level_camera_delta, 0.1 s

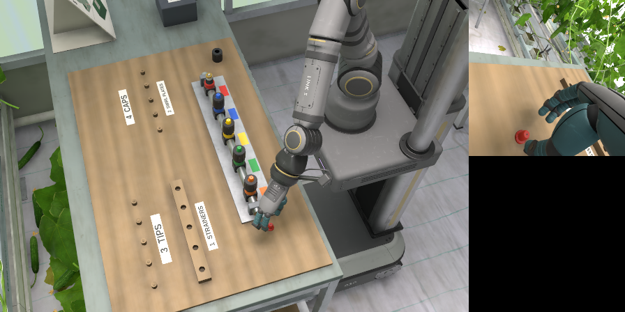R 83 1079 567, 0 100 0, -68 0 -74, 35, tips 13 15 104, 20 62 105, 5 63 105. Base. Camera 1135, 0 82 57, 100 0 0

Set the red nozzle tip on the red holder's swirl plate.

R502509498500499500499t500500500i500500500m500500500 B500500500
